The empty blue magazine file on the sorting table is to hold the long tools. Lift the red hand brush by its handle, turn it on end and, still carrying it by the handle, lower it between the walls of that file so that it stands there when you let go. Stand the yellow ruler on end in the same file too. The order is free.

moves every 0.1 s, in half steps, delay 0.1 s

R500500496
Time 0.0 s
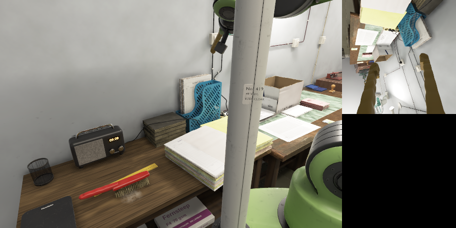C523 R549520428523553582407487535096e637460279

R491510500497500504500
R482524509493500508500
R473540521489500513500
R469552530485500519500
R466562538482498526500
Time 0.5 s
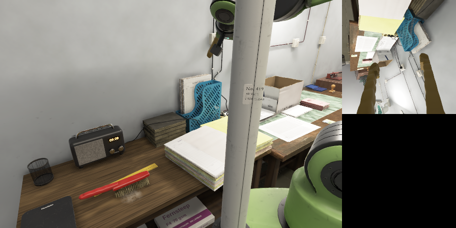C523 R545528433518561577409480536096e627455280

R465568544479498529500
R465570548478498530500
R464572551478498530500
R466568550478498530500
R463568549478498530495
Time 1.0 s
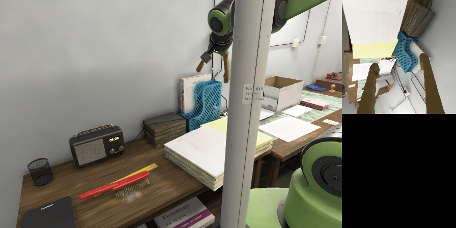C523 R536547447497577564416463541096e603444290

R460568549477498528500
R459566547476500527487
R456566544473500526500
R452568542470500525488
R446566535471502522500
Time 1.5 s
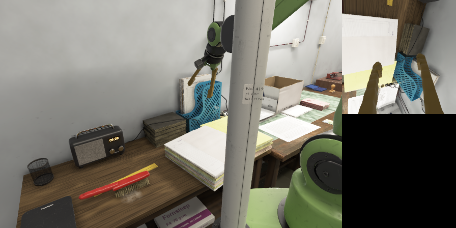C523 R525566461476586544427454550079e584437319

R442564531470502520485
R434564526469502519500
R427566521466502516489
R420566511464502513500
R415564502464504510497
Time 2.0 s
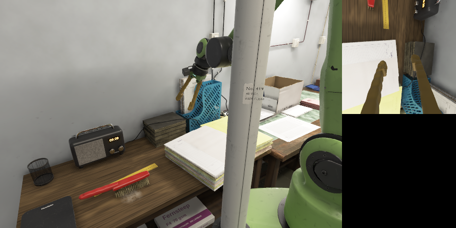C523 R509582468463590521436458564058e573439346

R414560492467504506500
R411558482468504504500
R410554476471504502500
R410552471472504499500
R410550464473502496500
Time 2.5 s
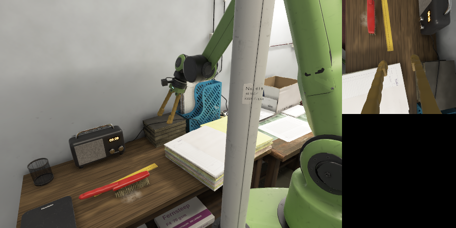C523 R485598465459591496440476577056e558447372

R413550460475502495500
R418544457478504496500
R425540456481504494500
R436536461486502494500
R449528468489502497500
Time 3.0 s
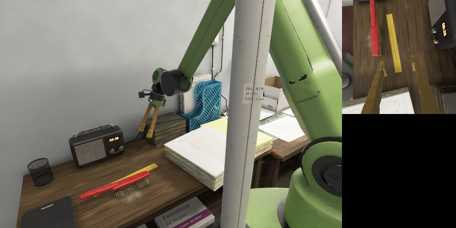C523 R461611453464591478442497582056e540459385

R470516478492500498500
hold
hold
R499500498
hold
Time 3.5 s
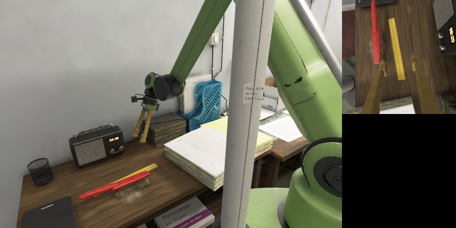C523 R458613451465590475442500582056e537461386

hold
R498502496
R496502497
hold
hold
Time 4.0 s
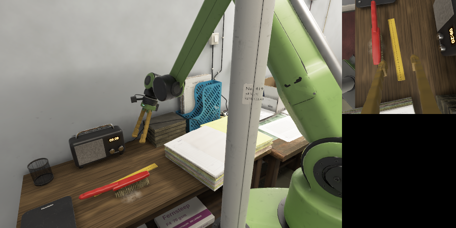C523 R457613451465590475442500582056e537461386

hold
R499506498
R499516498e500526521
R499528498e500540521
R499540498e500552521
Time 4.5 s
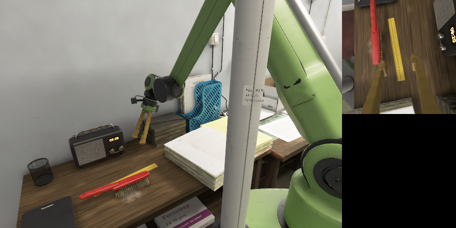C523 R457616451465590475442500582056e536462387

R499550498e497558524
R499546498e497554524
R499536498e500548518
R501536497e500548518
R499538498e500548518
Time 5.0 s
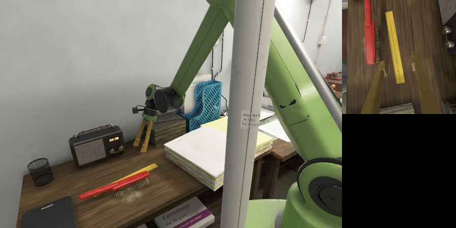C523 R457627451465590475442500582056e536473387

R499532498e500546518
R500534496e502548517
R499540498e500552518
R497538499e500550518
R499536498e500548518
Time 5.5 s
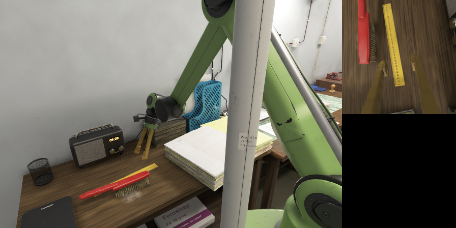C523 R457637451465590475442500582056e536483388

R501534497e500548518
R499540498e500552518
R499540498e500552518
R499536498e501550515
R499526498e506544511
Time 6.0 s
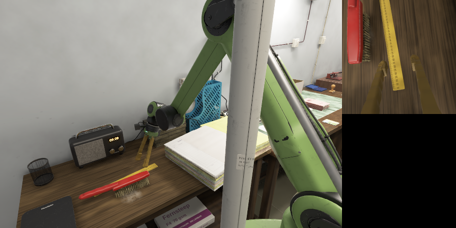C523 R457647451465590475442500582056e536493387

R499512498e504530512
hold
hold
hold
hold
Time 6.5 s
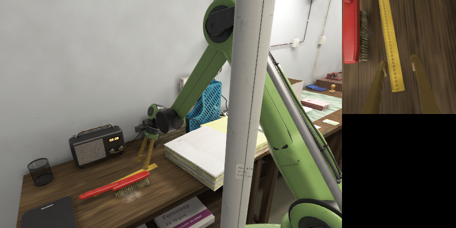C523 R457649451465590475442500582056e537498386

hold
R502504495
R503508494500502500500
R504508491
R504510491
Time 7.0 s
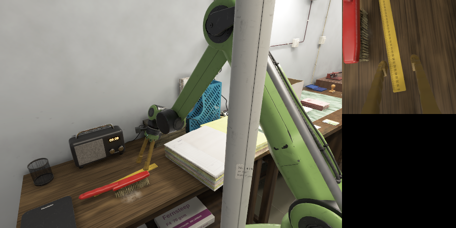C523 R458650450464590475443500582056e537497386

R504510491
R502510492
R502508492501500502500
R504508491
R503510494500502500500
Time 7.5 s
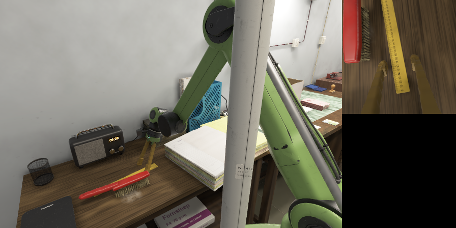C523 R459652448464590475443500582056e537498387

R501512497
R500512500
R500512500
R499502498
hold
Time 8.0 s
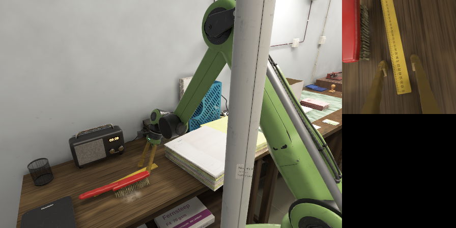C523 R459654448464590475444500583056e536498388

hold
hold
hold
hold
hold
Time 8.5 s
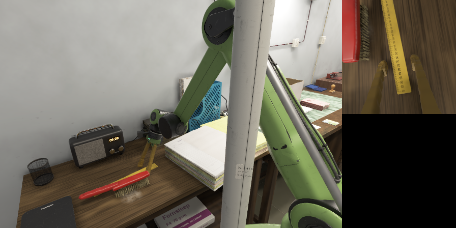C523 R459654448464590475444500583056e536498387

R499506498
R499510498
hold
R499510498
hold
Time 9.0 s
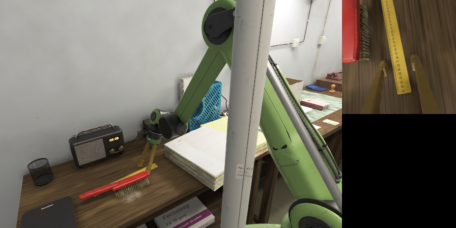C523 R459654448464590475444500583056e536499388

hold
R499510498502500499490
R499512498502500499490
R499512498500500500490
hold
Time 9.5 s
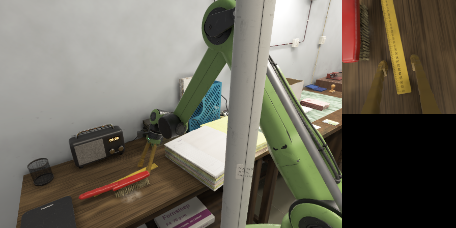C523 R459654448464590475444500583056e536499388

R499514498
R499514498502500499490
R499514498502500499490
R497514499502500499490
R496514502500500500480
